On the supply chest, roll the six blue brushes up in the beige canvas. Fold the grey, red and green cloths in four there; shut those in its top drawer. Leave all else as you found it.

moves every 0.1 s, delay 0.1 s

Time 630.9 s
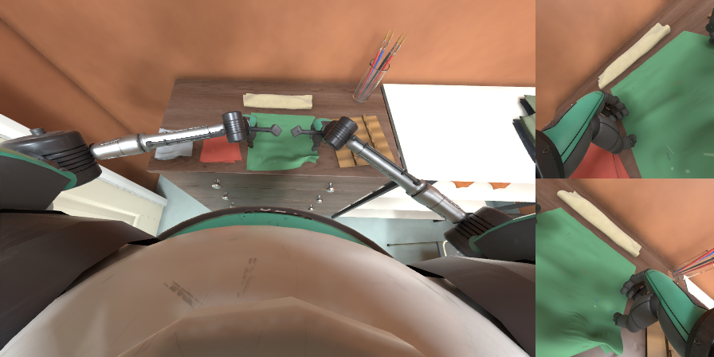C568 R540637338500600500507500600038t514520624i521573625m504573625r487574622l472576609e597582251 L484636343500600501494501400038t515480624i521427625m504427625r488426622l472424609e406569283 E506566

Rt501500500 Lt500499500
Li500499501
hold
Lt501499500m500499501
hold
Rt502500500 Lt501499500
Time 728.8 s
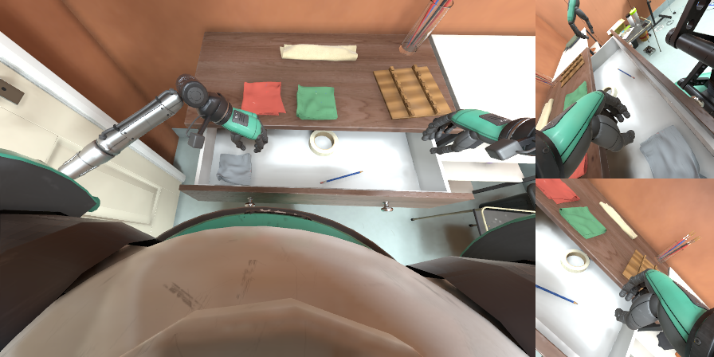C571 R605602306499600505481495598022t515528624i521565625m504565625r488566622l473568609e620492225 L484617314498600500400498504024t515473624i521434625m504433625r488433621l472431609e397573265 E506566

L499486503500500499500
L499492502500500499500
hold
hold
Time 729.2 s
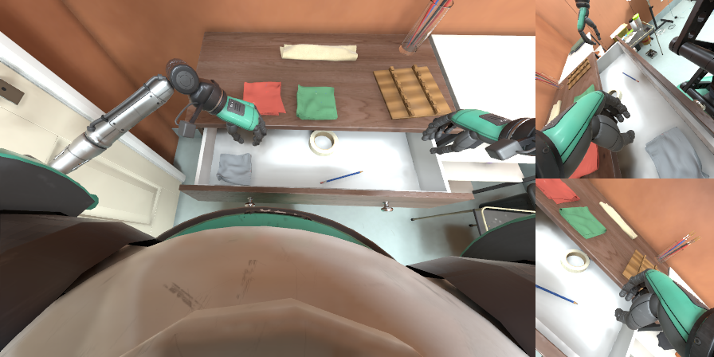C571 R605602306499600505481495598022t515528624i521565625m504565625r488566622l473568609e620492225 L483610315500600500400500504024t515473624i521434625m504433625r488433621l472431609e396572266 E506566

hold
L499496509t500503500i500497500m500497500r500497500l500497500
L497491519
L496488528
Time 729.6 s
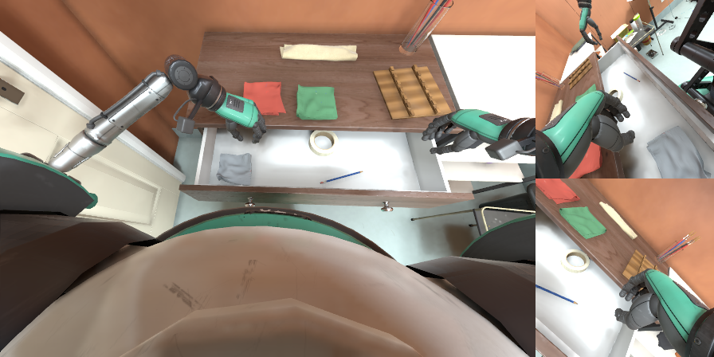C571 R605602306499600505481495598022t515528624i521565625m504565625r488566622l473568609e620492226 L483609318500600500400500504027t515474624i521432625m504432625r488432621l472430609e396572267 E506566

L496488533
L496490535
L496493535
L496496535
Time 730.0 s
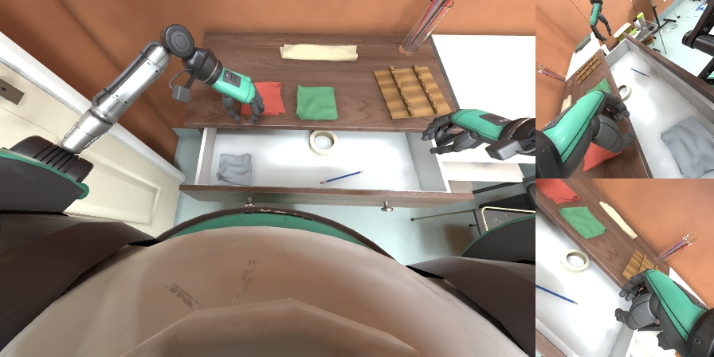C571 R605602306499600505481495598022t515528624i521565625m504565625r488566622l473568609e620492225 L481604332501600499400501504030t515476624i521431625m504430625r488430621l472429609e401571274 E506566

L496499535
L496502535
L496505535
L497507535
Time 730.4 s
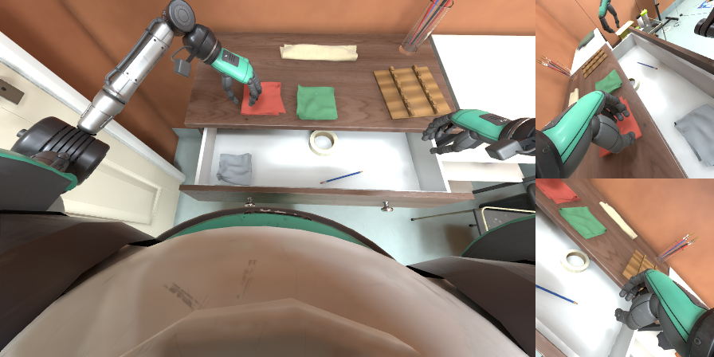C571 R605602306499600505481495598022t515528624i521565625m504565625r488566622l473568609e620492225 L479604347501600499400501504030t515476624i521431625m504430625r488430621l472429609e408569283 E506566

L497508533
L498508526
L498507518
L499504510
